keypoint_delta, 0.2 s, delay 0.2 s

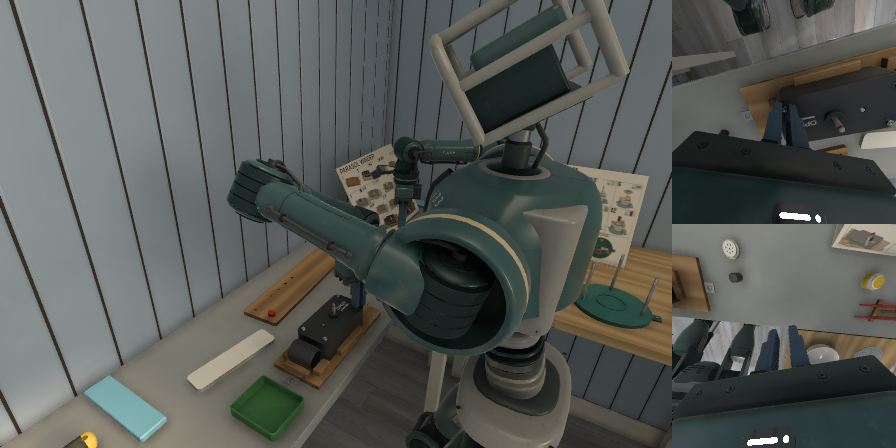R 192 466 1001, 0 100 0, 22 0 98, 15. L 59 565 765, 0 100 0, -87 0 -50, 8. Base. Camera 1494, 0 43 90, 100 -1 0

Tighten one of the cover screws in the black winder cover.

R500500500 L500501500505500520495500476 B500500500
